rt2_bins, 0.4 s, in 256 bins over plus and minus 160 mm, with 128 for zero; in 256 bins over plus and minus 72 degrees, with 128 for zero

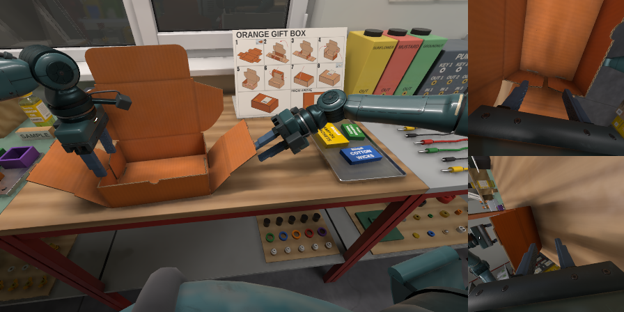R 470 -204 858, 11 81 -58, -7 -57 -82, 35. L 519 165 888, 2 1 -100, -99 13 -1, 68. Base. Camera 107 -25 1210, 71 -21 -68, -29 -96 0

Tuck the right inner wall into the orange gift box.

0 133 160 135 128 128 128 124 128 128 128 128 128 128 95 128 128 128
